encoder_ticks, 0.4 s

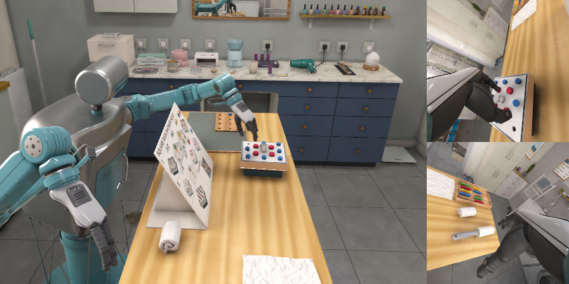R joints 145 84 -82 95 -106 105 -148, 465 -553 1073, 0 0 -100, 87 -50 0, 96, tips 15 -12 123, 21 106 124, 4 106 125. L joints 107 54 -64 101 74 -77 8, 630 264 969, 17 16 -97, -83 55 -5, 35, tips 15 -13 124, 15 -83 126, 6 -43 74. Torso joints 136. Base. Camera 836 -1047 1588, -23 87 -44, 97 26 1
3693,3007,1118,3132,838,3241,361,96,15,-12,123,21,106,124,4,106,125,3260,2661,1315,3192,2893,1166,2138,35,15,-13,124,15,-83,126,6,-43,74,136,0,0,2048

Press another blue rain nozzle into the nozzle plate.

3694,3007,1119,3131,838,3243,361,96,15,-12,123,21,106,124,4,106,125,3244,2697,1316,3192,2981,1247,1918,24,15,-21,124,15,-72,126,6,-43,74,135,0,0,2048
